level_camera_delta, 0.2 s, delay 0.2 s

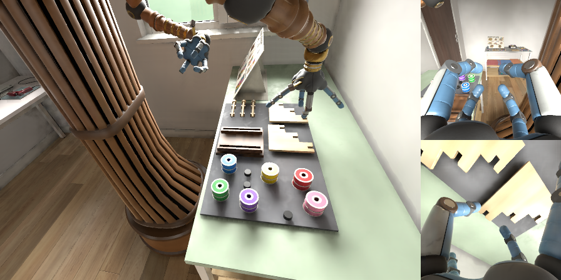R 350 524 747, 0 100 0, 18 0 98, 66, tips 0 -43 179, 146 0 157, 0 43 179, -146 0 157. L -121 294 822, -18 0 -98, -70 -71 12, 55, tips 0 38 179, 37 0 179, 0 -37 179, -37 0 179. Base. Camera 602, -7 66 75, 99 11 0

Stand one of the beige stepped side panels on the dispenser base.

R501531500500500500501i500500501m500500500r500500501 L500500500500500500501t500500500i500500500m500500500r500500500 B500500500
